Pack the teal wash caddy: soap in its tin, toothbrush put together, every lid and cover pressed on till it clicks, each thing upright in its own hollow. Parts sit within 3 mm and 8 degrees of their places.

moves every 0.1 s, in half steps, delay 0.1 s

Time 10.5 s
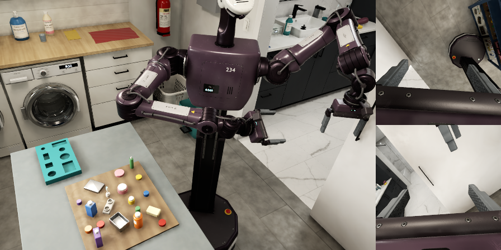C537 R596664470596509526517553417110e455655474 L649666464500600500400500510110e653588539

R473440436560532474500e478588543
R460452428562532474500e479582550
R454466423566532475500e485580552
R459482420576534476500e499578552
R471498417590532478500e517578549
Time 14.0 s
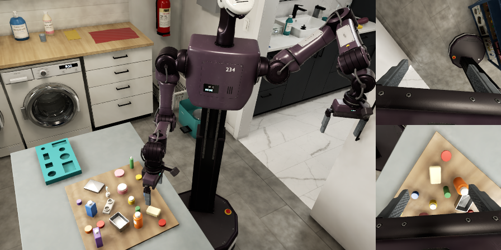C537 R479739447500600498469498405110e485712534 L649666464500600500400500510110e653588539

R495500509504504499500
R497500504
R498500502500500500500
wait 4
R497498504
hold
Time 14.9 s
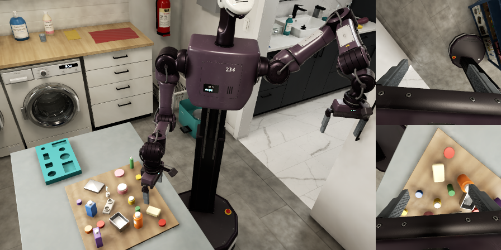C537 R478739448500600500467500406110e484712534 L649666464500600500400500510110e653588539

R497498504
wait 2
R498518502500500500460
R498542502500500500460
R498564502500502500460
R498580500
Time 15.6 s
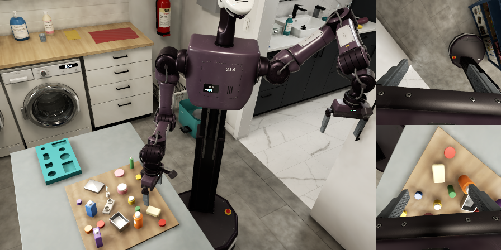C537 R478745448500600500467500406110e485713536 L649666464500600500400500510110e653588539

R498580500498500500460
R500570502498500500460
R499554504498500500473
R497538504
R498520502
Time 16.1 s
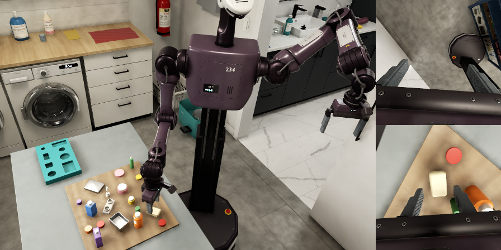C537 R478763447500600500466500406050e486713538 L649666464500600500400500510110e653588539

hold
hold
hold
R498508502
R498516502
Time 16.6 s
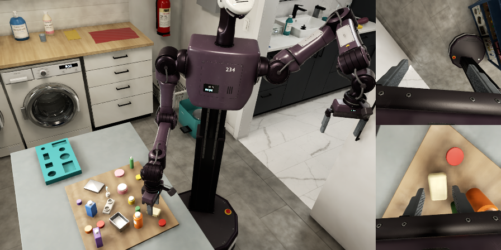C537 R478766447500600500466500406050e486713538 L649666464500600500400500510110e653588539

R498516502
R498512502
R500508502
hold
hold
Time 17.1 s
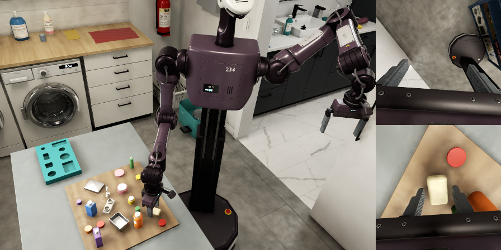C537 R478770447500600500466500406050e486713538 L649666464500600500400500510110e653588539

R497498504500500500481
hold
R498500502
hold
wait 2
R498496502
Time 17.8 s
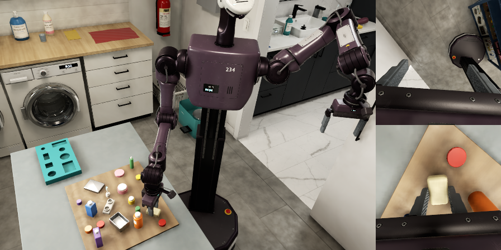C537 R478770447500600500466500406035e486713538 L649666464500600500400500510110e653588539

R495476503500502500494
R489454505
R475432507500506500500
R456420508500512500500
R429444504500518498500
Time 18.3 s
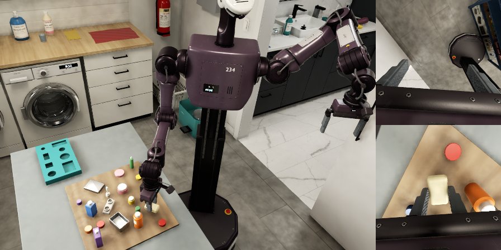C537 R474758448500600499463499407035e485713538 L649666464500600500400500510110e653588539

R406478497502522498500
R400498478502524500500
R405504460500524502500
R422514453500522502500
R440522453500520502500
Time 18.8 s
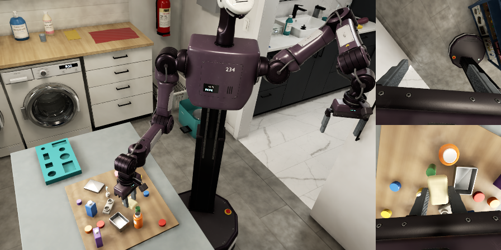C537 R450754442501600500444501417035e479711524 L648666464500600500400500510110e653588539

R461528464498514502500
R477528477498508500500
R489516490
hold
hold
